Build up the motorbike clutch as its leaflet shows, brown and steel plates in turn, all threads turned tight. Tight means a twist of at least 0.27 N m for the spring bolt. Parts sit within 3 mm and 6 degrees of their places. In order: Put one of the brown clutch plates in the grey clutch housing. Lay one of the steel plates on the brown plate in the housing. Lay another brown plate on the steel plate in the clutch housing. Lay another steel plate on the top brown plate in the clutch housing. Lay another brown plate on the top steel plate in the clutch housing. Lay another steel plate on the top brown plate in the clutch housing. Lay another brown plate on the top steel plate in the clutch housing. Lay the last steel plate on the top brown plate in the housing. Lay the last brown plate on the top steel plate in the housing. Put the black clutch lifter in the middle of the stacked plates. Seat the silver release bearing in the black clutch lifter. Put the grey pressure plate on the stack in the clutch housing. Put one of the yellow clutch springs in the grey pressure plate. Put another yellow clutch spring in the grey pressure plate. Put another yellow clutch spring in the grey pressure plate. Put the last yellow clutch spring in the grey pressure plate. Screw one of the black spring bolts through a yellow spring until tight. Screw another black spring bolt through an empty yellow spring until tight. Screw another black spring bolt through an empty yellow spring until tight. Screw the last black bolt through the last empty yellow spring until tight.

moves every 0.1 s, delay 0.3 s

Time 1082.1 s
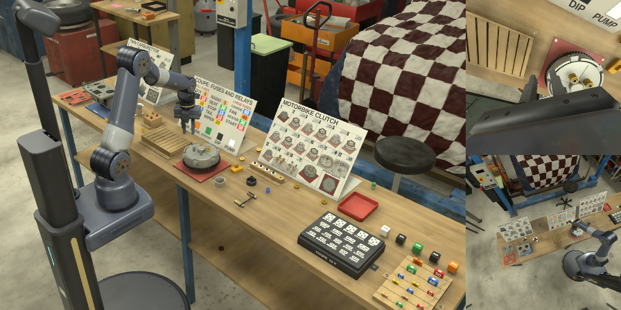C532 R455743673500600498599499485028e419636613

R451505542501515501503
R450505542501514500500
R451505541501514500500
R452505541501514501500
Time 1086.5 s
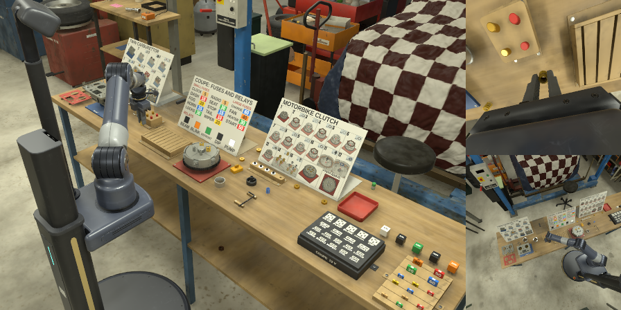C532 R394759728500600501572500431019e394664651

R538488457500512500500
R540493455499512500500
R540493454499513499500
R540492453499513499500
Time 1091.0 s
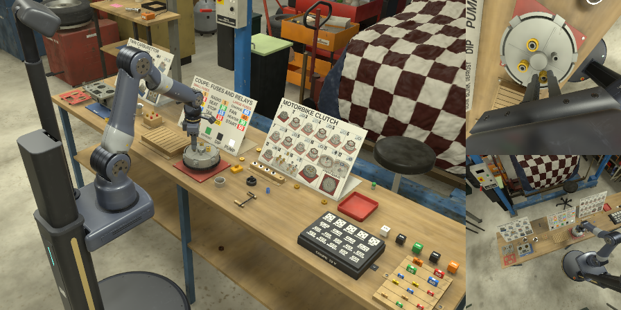C532 R464748650498600498502498400018e422633605

hold
R500500499
hold
hold
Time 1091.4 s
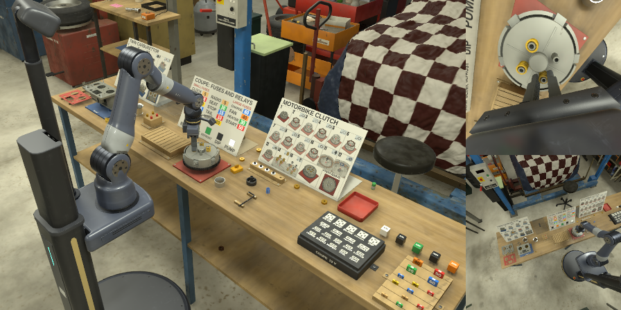C532 R464750650498600498502498400018e423634606

hold
hold
hold
R500500499500500500510
R501500499500500500507
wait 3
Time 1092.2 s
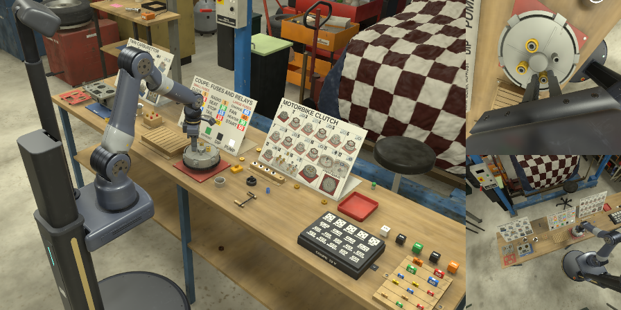C532 R464750650498600498502498400024e422634605

hold
R498485500500499500500
R495473503501497500503
R481476515503486501500
R467487527504475502503
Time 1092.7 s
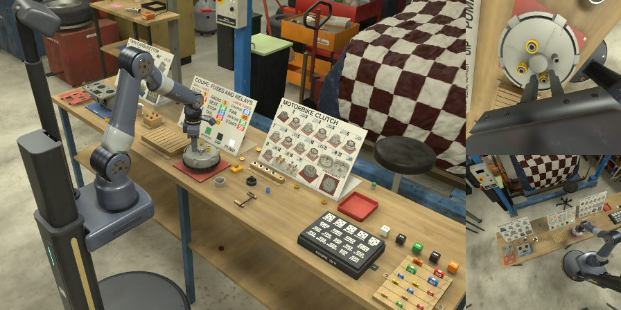C532 R465750650498600498502498400025e423634605

R460493533505471502500
R459496534505470502503
R458497536505469502500
R456497537506469502500
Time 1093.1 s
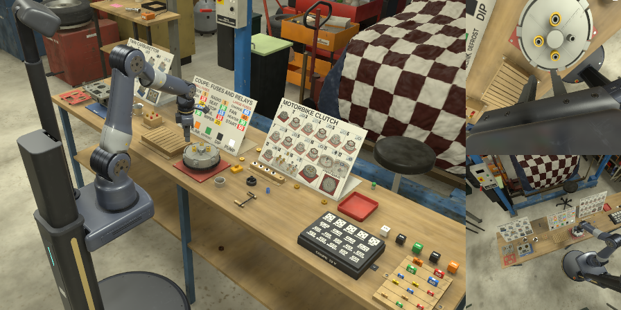C532 R454741659497600502528503404031e416631603

R452497539506470502500
R451497541506472501500
R451498541505476501500
R450499542505479501500
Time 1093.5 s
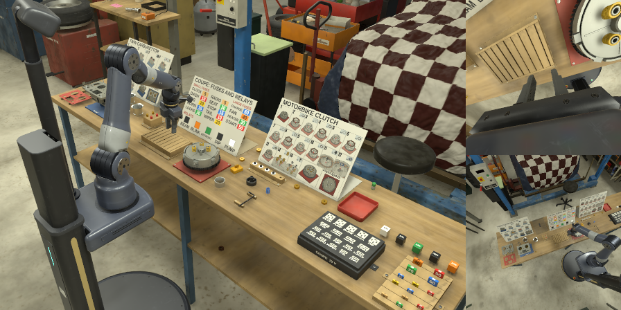C532 R435739675492599507568511428034e411632607

R449499542505481500500
R449499542505482500500
R450500541505482500500
R451501541506481500500
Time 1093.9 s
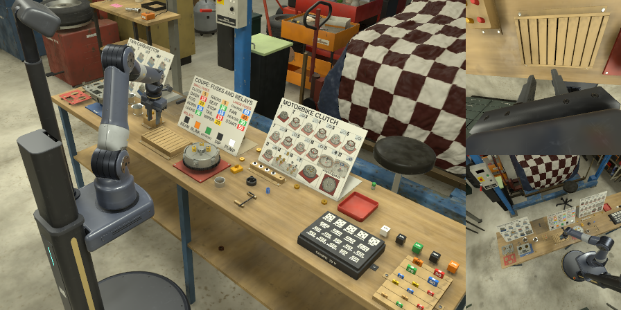C532 R413739694488599510589515457034e405635616

R451502542507478500500
R450505542508475499500
R452508541509473498500
R455510539510472498500
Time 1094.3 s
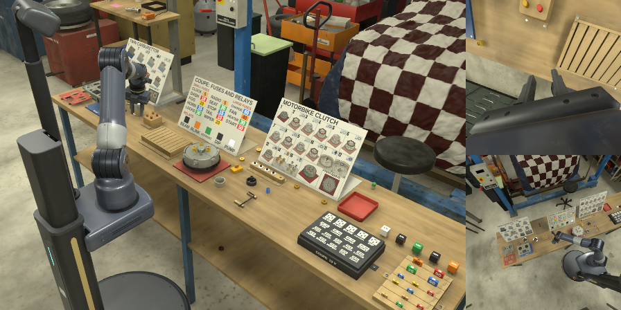C532 R391739713485598514598516486034e398641628

R457511537510471498500
R458512535510470497500
R459513535511470497500
R461513534510472498500
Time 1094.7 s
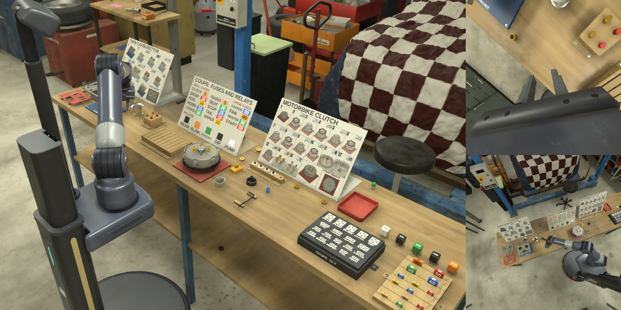C532 R369743731482596519595512529034e389651640

R471517525507480498500
R483519516505490499500
R492512507503496500500
hold
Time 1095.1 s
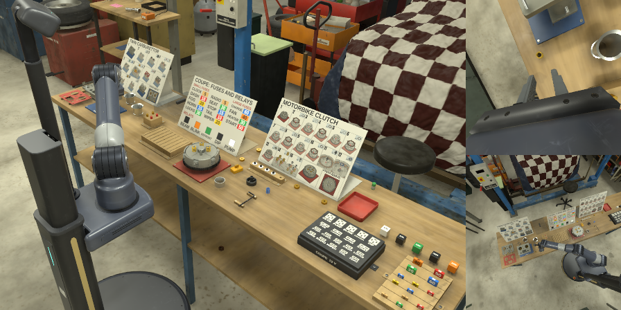C532 R352749745476594523574502567034e381666651

R501499500
hold
R501500499
R500501499500500500497
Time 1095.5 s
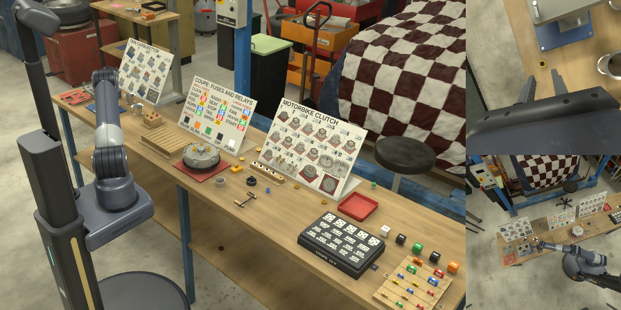C532 R348754748476594524569500572034e379673654

R496510502
R492521505500500500496
R491527506
R492526506
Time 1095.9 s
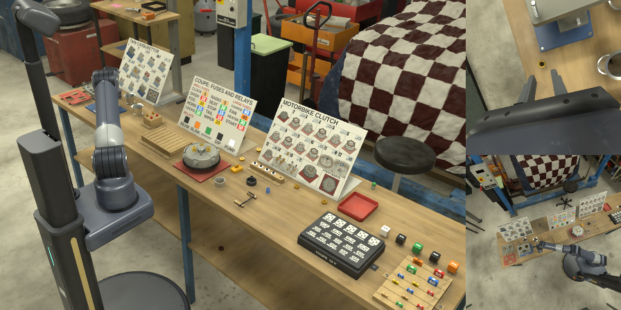C532 R348755749476594524569500572031e379673655

R493523505
R495518504
R497509502
hold
